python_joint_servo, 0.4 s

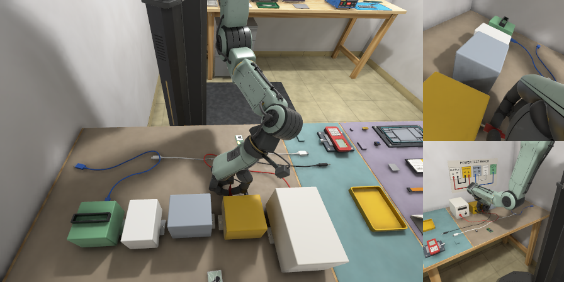R joints 43 10 82 -32 -91 110, 373 -420 27, 21 -10 -97, -85 -51 -13, 0, tips 22 43 129, 24 67 131, 8 54 75, -14 52 67. Torso joints 729. Base. Camera 453 -672 564, -33 56 -76, 84 54 3
arm.servo_j([0.743, 0.182, 1.426, -0.550, -1.587, 1.924])
arm.gripper.move(0.000)
arm.move_thumb(0.022, 0.043, 0.129)
arm.move_index(0.024, 0.067, 0.131)
arm.move_middle(0.008, 0.054, 0.075)
arm.move_ring(-0.014, 0.052, 0.067)
torso.move(0.729)
base.move(0.000, 0.000, 0.000)

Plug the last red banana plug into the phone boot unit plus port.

arm.servo_j([0.747, 0.189, 1.412, -0.550, -1.579, 1.924])
arm.move_thumb(0.025, 0.056, 0.123)
arm.move_index(0.027, 0.055, 0.124)
arm.move_middle(0.008, 0.054, 0.076)
